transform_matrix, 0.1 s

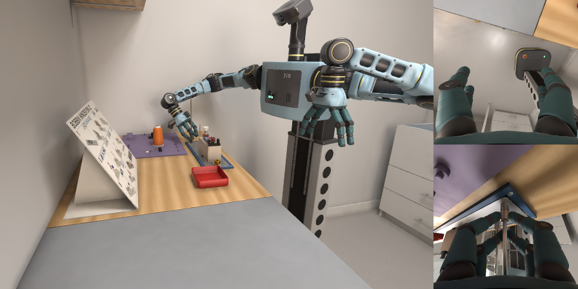R 338 -375 47, -41 48 -78, -76 -65 0, 8, tips 19 -14 130, 19 11 130, -19 5 131, -19 -5 131. L 286 359 220, 0 0 -100, 0 -100 0, 112, tips 19 66 131, 19 -66 131, -19 -66 131, -19 66 131. Base. Camera 920 826 406, -49 -82 -29, -86 51 2
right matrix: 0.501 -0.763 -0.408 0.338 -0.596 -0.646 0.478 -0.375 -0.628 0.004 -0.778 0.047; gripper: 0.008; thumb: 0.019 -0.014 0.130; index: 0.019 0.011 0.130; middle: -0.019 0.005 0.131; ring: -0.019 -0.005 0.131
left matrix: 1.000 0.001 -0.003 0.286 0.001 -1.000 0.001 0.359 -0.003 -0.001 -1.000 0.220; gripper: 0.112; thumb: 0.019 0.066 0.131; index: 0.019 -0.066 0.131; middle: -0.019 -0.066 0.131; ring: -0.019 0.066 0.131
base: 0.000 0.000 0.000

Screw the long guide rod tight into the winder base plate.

right matrix: 0.365 -0.881 -0.300 0.340 -0.686 -0.473 0.552 -0.374 -0.629 0.004 -0.778 0.047; gripper: 0.000; thumb: 0.019 0.002 0.122; index: 0.019 -0.014 0.116; middle: -0.019 -0.022 0.113; ring: -0.019 0.021 0.113
left matrix: 1.000 0.001 -0.003 0.285 0.001 -1.000 0.001 0.359 -0.003 -0.001 -1.000 0.220
base: 0.000 0.000 0.001
